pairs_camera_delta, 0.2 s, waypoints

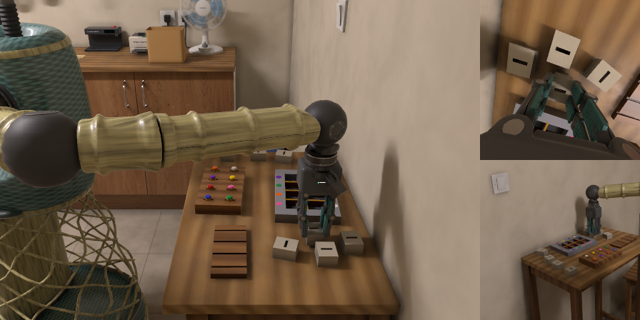R 159 136 906, 0 89 45, -100 1 -3, 34. Camera 571, 0 -89 -45

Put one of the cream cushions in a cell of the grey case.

position x=+1 y=-31 z=-6 rotation rx=-0.5 ry=-1.8 rz=-1.0 grip=-4
